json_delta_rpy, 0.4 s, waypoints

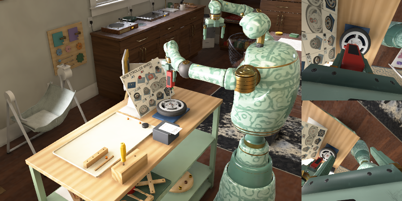R 407 -300 449, 0 0 -100, -74 -67 0, 110. L 564 8 238, 1 0 -100, -99 15 -1, 42. Base. Camera -261 1604 1050, 46 -75 -47, -86 -51 -3

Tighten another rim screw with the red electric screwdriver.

{"right": {"position": {"x": 1.3, "y": 0.3, "z": -0.1}}, "left": {"position": {"x": 0.3, "y": -0.1, "z": -8.3}, "rotation": {"roll": 0.0, "pitch": 0.3, "yaw": 0.0}, "grip": 0.29}, "base": {"forward": 0.0, "left": -0.2, "turn_left": 0.0}}
